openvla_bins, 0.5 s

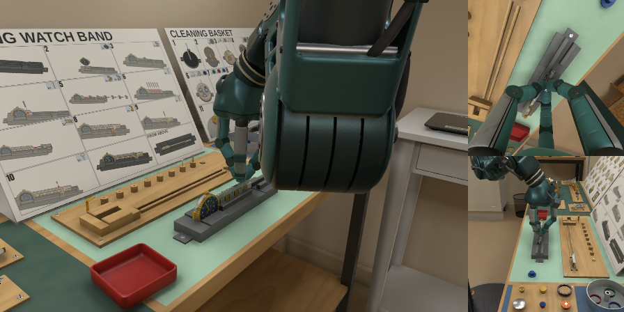R 13 25 611, -3 94 34, 80 23 -55, 0, tips 0 -7 153, 6 4 153, -8 5 152. Base. Camera 295, 3 -94 -35

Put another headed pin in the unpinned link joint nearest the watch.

128 132 130 128 128 128 0 128 128 128 128 128 128 128 128 128 128 128 128
